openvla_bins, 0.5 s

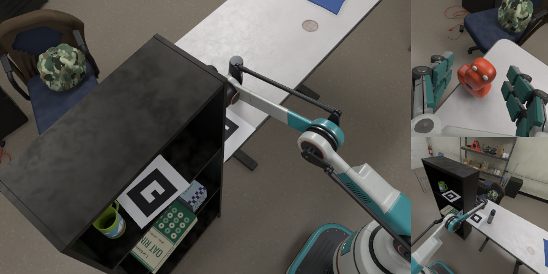R -180 -192 1500, -72 13 68, 26 -86 44, 85. Camera 2138, -2 -46 -89

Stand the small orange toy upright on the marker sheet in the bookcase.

118 131 138 128 128 128 180
